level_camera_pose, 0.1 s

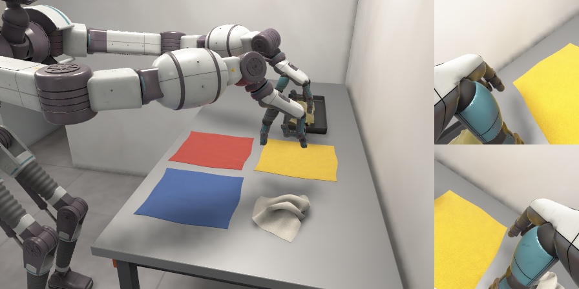R 199 455 947, 2 100 7, 99 -1 -15, 67, tips 22 -3 153, 22 115 157, 8 54 93. L 275 448 1216, 1 100 -5, -93 3 36, 67, tips 21 2 153, 21 -117 155, 8 -54 93. Base. Camera 1435, 0 44 90, 100 0 0
R550614487502600507599499485067t500500500i500500500m500500500 L569612554501600495407503536067t500500500i500500500m500500500 B500500500

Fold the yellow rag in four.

R553616487502600505599499484063t500504500i500498498 L570615551501600496406502534061t500496500i500505500
